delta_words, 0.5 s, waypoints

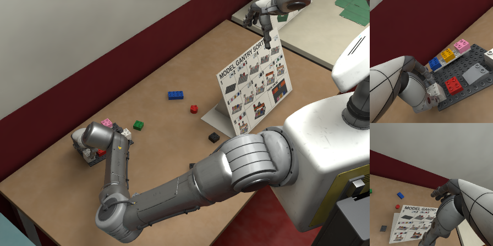R 279 805 1129, 0 100 0, -37 0 93, 104, tips 9 -10 133, 25 112 135, 7 113 135, -11 113 131. L -266 1259 991, 0 100 2, 67 2 -74, 25, tips 15 -29 134, 24 -70 135, 7 -71 135, -11 -46 60. Base. Camera 1306, 5 74 67, 100 -7 0

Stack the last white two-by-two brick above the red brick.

R left 2 away 1 L left 1 down 1 near 1 ccw 1 open 2t500501500i500498500m500499500r500500500 B500500500
